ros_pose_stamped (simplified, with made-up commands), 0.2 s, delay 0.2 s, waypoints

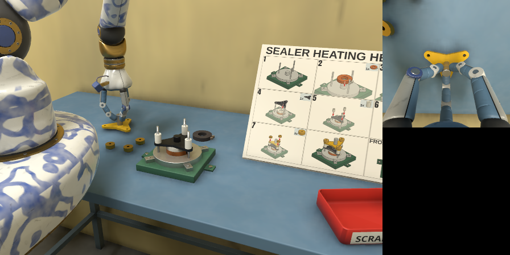R 509 106 41, -1 -1 -100, 49 87 -1, 14, tips 0 -15 146, 14 8 146, -12 7 146. Base. Camera -280 -458 404, 85 35 -39, 38 -92 0
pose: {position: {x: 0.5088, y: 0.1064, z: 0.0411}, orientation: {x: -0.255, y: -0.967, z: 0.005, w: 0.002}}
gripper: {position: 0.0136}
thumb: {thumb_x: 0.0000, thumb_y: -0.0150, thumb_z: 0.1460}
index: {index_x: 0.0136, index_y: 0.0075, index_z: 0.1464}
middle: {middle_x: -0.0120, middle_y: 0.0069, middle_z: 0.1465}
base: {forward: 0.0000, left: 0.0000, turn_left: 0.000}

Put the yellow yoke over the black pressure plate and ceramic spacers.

pose: {position: {x: 0.5091, y: 0.1061, z: 0.0720}, orientation: {x: -0.255, y: -0.967, z: -0.002, w: 0.003}}
gripper: {position: 0.0005}
thumb: {thumb_x: 0.0000, thumb_y: -0.0080, thumb_z: 0.1430}
index: {index_x: 0.0037, index_y: 0.0024, index_z: 0.1414}
middle: {middle_x: -0.0038, middle_y: 0.0028, middle_z: 0.1412}
base: {forward: -0.0003, left: -0.0003, turn_left: 0.000}
